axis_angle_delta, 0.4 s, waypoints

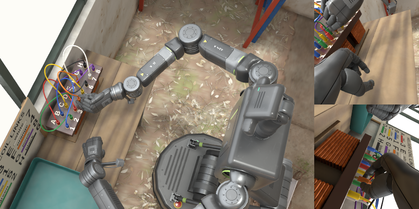R 658 15 154, 96 -3 -28, 4 100 2, 0, tips 15 36 123, 17 58 125, 7 45 63, -10 43 56, -22 42 51. L 517 147 62, -10 -23 -97, -55 82 -14, 8, tips 15 -30 124, 15 -64 126, 6 -44 74, -10 -41 66, -21 -39 60. Base. Camera 341 439 1509, 1 -35 -94, -94 -32 10

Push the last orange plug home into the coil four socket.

right position: 0.1 0.0 -0.6; rotation: -0.14 0.91 -0.38 0.3; gripper: 0.0; thumb: 0.4 1.6 -0.6; index: 0.2 -1.5 -0.6; middle: 0.0 0.0 0.0; ring: 0.0 0.0 0.0; little: 0.1 -0.1 0.0
left position: 0.0 0.0 0.0; gripper: 0.9; thumb: 0.0 0.0 0.0; index: 0.0 0.0 0.0; middle: 0.0 0.0 0.0; ring: 0.0 0.0 -0.1; little: 0.0 0.0 0.0
base: 0.0 0.0 0.0
